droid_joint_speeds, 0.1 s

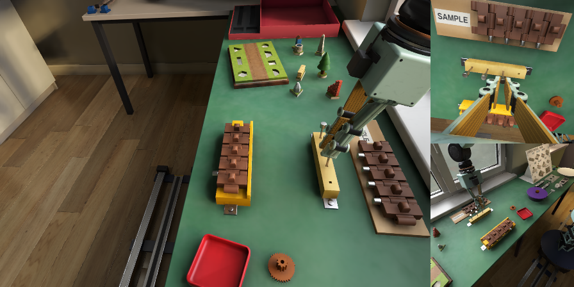R joints -1 59 82 13 52 -150, 869 78 98, -21 17 -96, -62 -78 0, 12. Torso joints 249. Base. Camera 467 -161 527, 32 64 -70, 85 -52 -8

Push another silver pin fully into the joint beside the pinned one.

[0.00, -0.15, 0.02, -0.02, 0.13, 0.04, 1.00, 0.000, 0.000, 0.000, 0.00]
